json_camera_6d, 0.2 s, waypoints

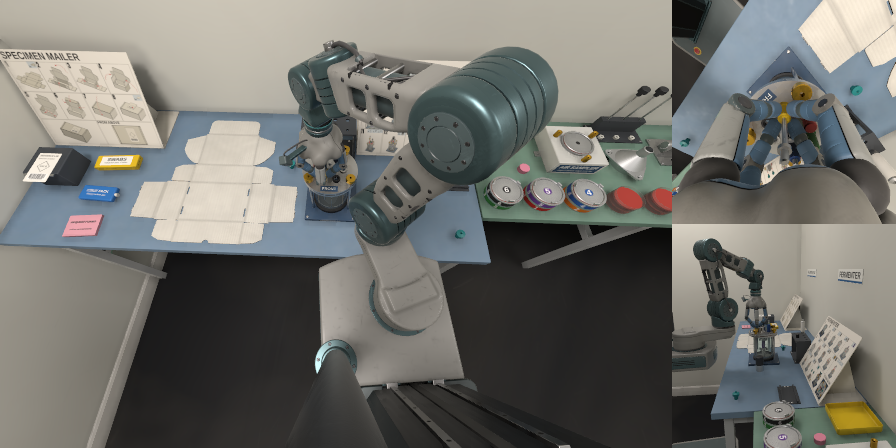R -36 -138 663, 0 40 92, 1 -92 40, 16, tips 0 -17 156, 18 0 157, 0 18 157, -17 0 157. Base. Camera 755, 0 -40 -92
{"arm": {"position": [-0.036, -0.138, 0.663], "rotation": [-1.000, -0.013, 0.004, 0.014, -0.917, 0.398], "gripper": 0.016, "thumb": [0.000, -0.017, 0.156], "index": [0.018, 0.000, 0.157], "middle": [0.000, 0.018, 0.157], "ring": [-0.017, 0.000, 0.157]}, "base": [0.000, 0.000, 0.000]}

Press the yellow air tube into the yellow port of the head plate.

{"arm": {"position": [-0.036, -0.138, 0.662], "rotation": [-1.000, -0.014, 0.004, 0.014, -0.917, 0.398], "gripper": 0.016, "thumb": [0.000, -0.017, 0.156], "index": [0.017, 0.000, 0.156], "middle": [0.000, 0.018, 0.157], "ring": [-0.017, 0.000, 0.156]}, "base": [0.000, 0.000, 0.000]}
